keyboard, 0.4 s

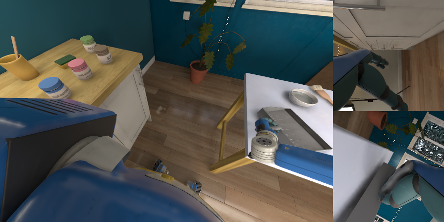R 515 484 239, 94 33 10, -10 0 99, 17, tips 16 31 124, 21 62 125, 4 63 125. L -322 784 -207, 20 66 -72, 85 25 46, 96, tips 15 12 123, 21 -106 124, 4 -106 125. Base. Camera 1294, 0 82 57, 100 0 0

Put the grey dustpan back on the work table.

R> d2 f15 s1 k1 j3 x14 thumb 0 -19 7 index 1 10 4 middle 0 7 2
